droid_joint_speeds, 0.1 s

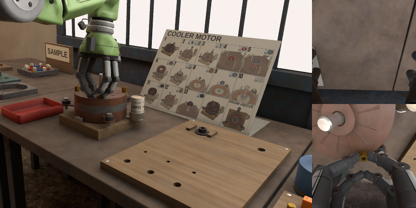R joints -35 -29 86 43 57 -144 147, 362 1 101, -14 -11 -98, 58 -81 0, 7, tips 18 -12 146, 18 11 146, -18 5 145, -18 -5 145. L joints 20 0 61 46 128 138 36, 522 357 125, 0 0 -100, -31 95 0, 126, tips 19 86 139, 18 -86 139, -18 -86 139, -18 86 139. Torso joints 727. Base. Camera 81 -681 307, 54 79 -30, 83 -55 6

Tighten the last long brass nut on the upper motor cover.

[0.01, -0.08, 0.06, 0.06, 0.01, 0.04, 0.04, 1.00, -0.002, -0.027, 0.018, -0.010, 0.040, 0.028, 0.000, 0.046, 0.024, 0.000, -0.038, 0.024, 0.00, -0.01, 0.01, 0.00, 0.00, 0.00, 0.00, 0.00, 0.000, 0.000, 0.000, 0.000, 0.000, 0.000, 0.000, 0.000, 0.000, 0.000, 0.000, 0.000, 0.000, 0.000, 0.000, 0.00]
